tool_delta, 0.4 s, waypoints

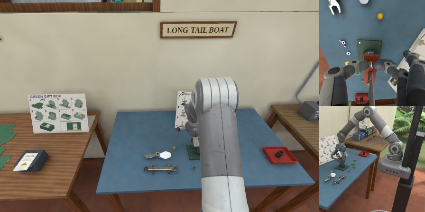R 223 786 630, 16 98 8, -5 -8 100, 10, tips 0 -19 158, 30 94 176, 0 15 160, -30 98 176. Base. Camera 927, 0 63 78, 100 0 0

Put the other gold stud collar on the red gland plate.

R498501489500500500512t500495500i500509495m500507500r500509494 B500500500
